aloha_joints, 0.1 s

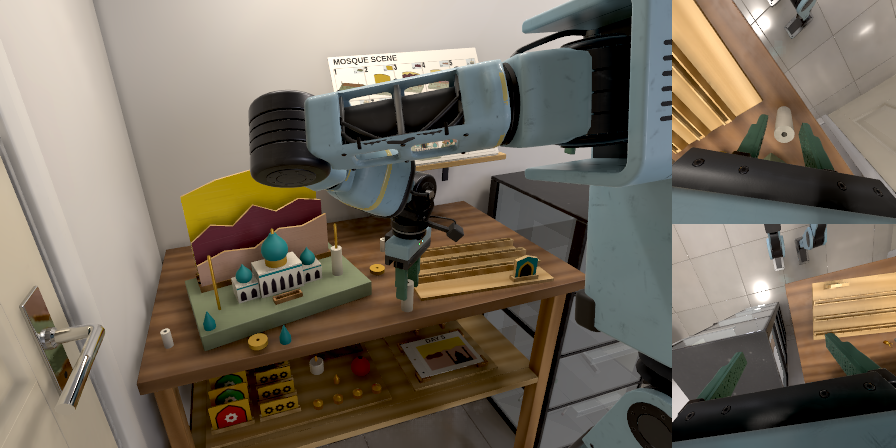R joints 100 38 -82 125 -86 97 -93, 341 -132 279, 0 0 -100, 0 100 0, 110. L joints 88 70 -114 127 -117 65 -76, 292 323 53, 0 1 -100, -65 76 0, 44. Torso joints 504. Base. Camera -337 633 513, 88 -23 -41, -28 -96 -5
[1.531, 1.223, -1.986, 2.217, -2.049, 1.140, -1.320, 0.40, 1.751, 0.667, -1.427, 2.185, -1.496, 1.688, -1.619, 1.00, 0.504, 0.000, 0.000, 0.000]

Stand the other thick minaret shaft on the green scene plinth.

[1.531, 1.224, -1.986, 2.217, -2.050, 1.139, -1.319, 0.04, 1.751, 0.667, -1.428, 2.185, -1.496, 1.688, -1.619, 1.00, 0.504, 0.000, 0.000, 0.000]
